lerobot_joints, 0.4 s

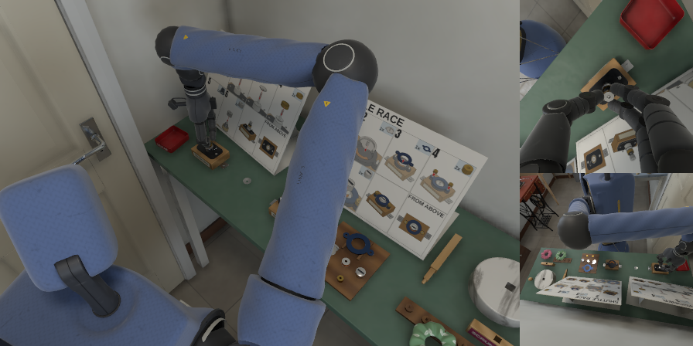R joints 119 1 -99 95 -80 28 161, 654 218 86, 0 0 -100, 92 39 0, 8, tips 0 -15 176, 15 16 178, -15 13 178. Torso joints 456. Base. Camera -47 -351 930, 57 32 -76, 42 -90 -6
{"j1.pos": 118.8, "j2.pos": 0.9, "j3.pos": -98.6, "j4.pos": 94.8, "j5.pos": -79.5, "j6.pos": 27.6, "j7.pos": 161.3, "grip.pos": 5, "thumb_x.pos": 0.0, "thumb_y.pos": -15.5, "thumb_z.pos": 176.4, "index_x.pos": 15.2, "index_y.pos": 15.8, "index_z.pos": 177.9, "middle_x.pos": -15.2, "middle_y.pos": 13.3, "middle_z.pos": 178.1, "t1.pos": 455.6, "forward.pos": 0.0, "left.pos": 0.0, "turn_left.pos": 0.0}

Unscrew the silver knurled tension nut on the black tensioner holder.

{"j1.pos": 121.7, "j2.pos": 0.7, "j3.pos": -102.1, "j4.pos": 95.5, "j5.pos": -75.2, "j6.pos": 29.8, "j7.pos": 124.2, "grip.pos": 0, "thumb_x.pos": 0.0, "thumb_y.pos": -11.0, "thumb_z.pos": 174.0, "index_x.pos": 15.2, "index_y.pos": 11.0, "index_z.pos": 176.1, "middle_x.pos": -15.2, "middle_y.pos": 10.4, "middle_z.pos": 176.2, "t1.pos": 455.1, "forward.pos": 0.0, "left.pos": 0.1, "turn_left.pos": 0.0}
